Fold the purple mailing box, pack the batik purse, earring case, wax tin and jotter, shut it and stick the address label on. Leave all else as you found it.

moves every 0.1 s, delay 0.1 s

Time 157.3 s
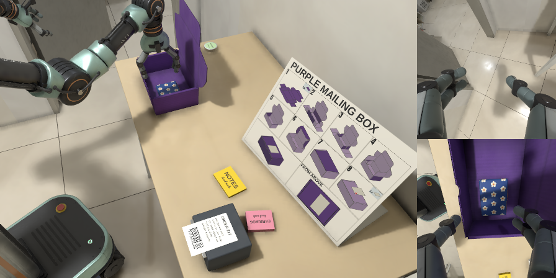C549 R462676475503600501592497540085t500449646i512551647m488551647e413641414 L339677550524573564560540431066t500542645i512459647m488459646e259651472

R536501445498486499500t500501500i500498500m500498500
R535500442498486498500t500505500i500493500m500493500
R532500441498486498500t500515499i500486500m500485500
R530500440499486498500t500497500i500501500m500501500
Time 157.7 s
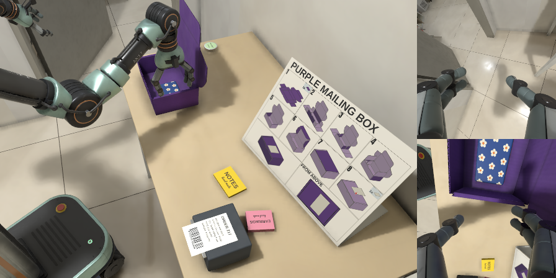C549 R477677452505600499582496557075t500455646i512547647m488546647e422646397 L339677550524573564560540431066t500542645i512459647m488459646e259651472

R530500438499486499500
R529500437499486499500
R529500436498486498500
R528500434498486498500
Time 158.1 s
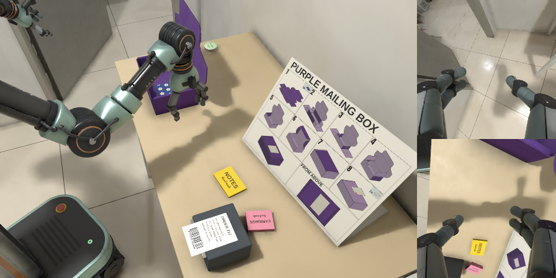C549 R489677427507600499568496573080t500451646i512548647m488548647e432645372 L339677550524573564560540431066t500542645i512459647m488459646e259651472

R527500435499486498500
R526500435499486498500
R526499435499486498500
R525499436499486499500
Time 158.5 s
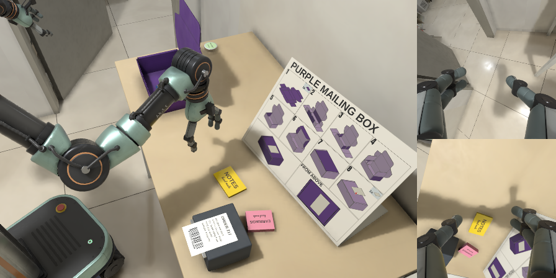C549 R500677400511599499552496585081t500450646i512549647m488548647e438635344 L339676550524573564560540431066t500542645i512459647m488459646e259651472

R526499437499486499500
R525500439499486498500
R525500440499486498500
R524499442498486498500
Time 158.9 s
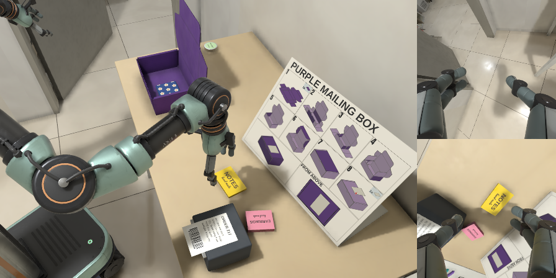C549 R512678371513599500531496595081t500450646i512549647m488549647e440617325 L339676550524573564560540431066t500542645i512459647m488459646e259651472

R525499444498486498500
R524499448499486498500
R524499451499486498500
R525499454499485497500
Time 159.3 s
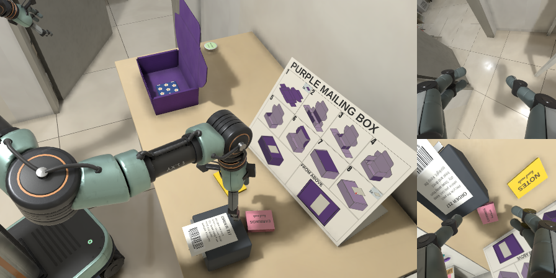C549 R521678352515599501514497599081t500450646i512549647m488549647e441606319 L339676550524573564560541431066t500542645i512459647m488459646e259651472

R522500460499486498500
R513500476498491499500
R504499490
R499499500499500499500
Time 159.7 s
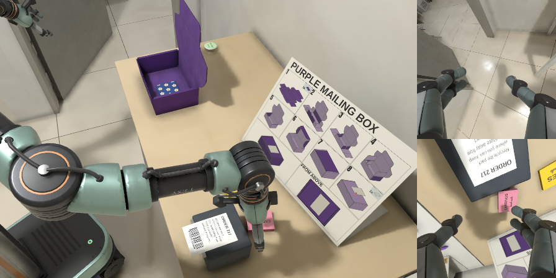C549 R529678339517599502498498600081t500450646i512549647m488549647e442608322 L339676550524573564560541431066t500542645i512459647m488459646e259651472

hold
R498498500
hold
hold
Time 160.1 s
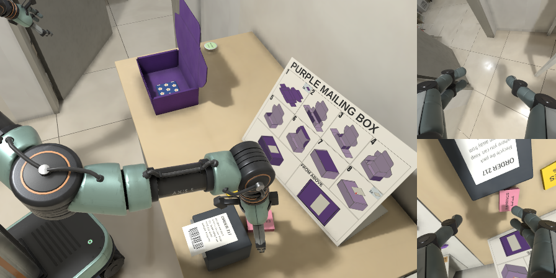C549 R529678339517598502499499600081t500450646i512549647m488549647e442607322 L339676550524573564560541431066t500542645i512459647m488459646e259651472

hold
hold
R498498501
R497498502
hold
